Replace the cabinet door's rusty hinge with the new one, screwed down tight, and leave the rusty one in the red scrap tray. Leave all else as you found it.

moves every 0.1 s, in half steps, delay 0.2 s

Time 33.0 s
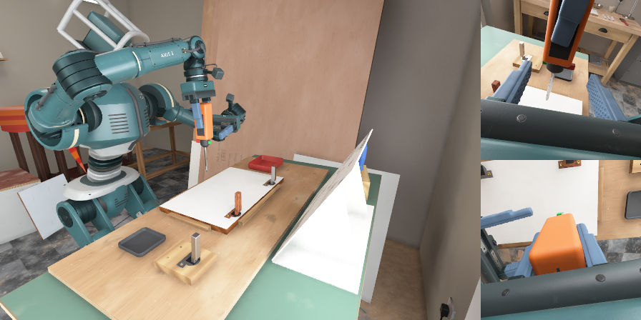C519 R473537435512599494458500409042e419501381 L475548445459522411409500542074e476568555

B533467478
B532468479
B528472481
B523478485
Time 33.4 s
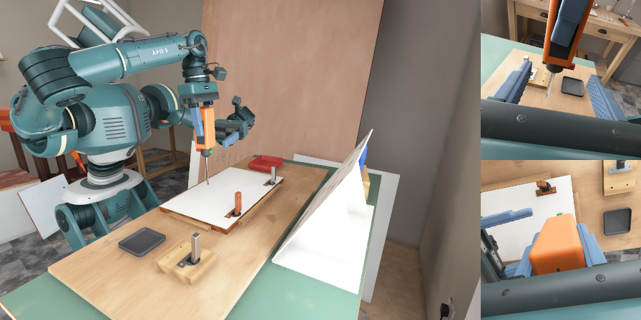C519 R476537409511599494452500412042e418501359 L479548419453522414412500548074e487568529

B516484489
B509492494
hold
hold
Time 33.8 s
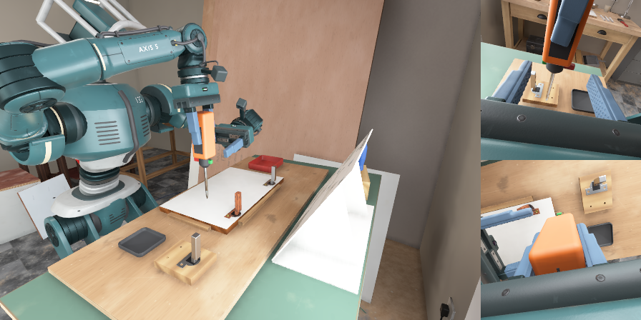C519 R477537393511599493449500414042e418501347 L480548403449522417414500552074e492568515

hold
hold
hold
hold
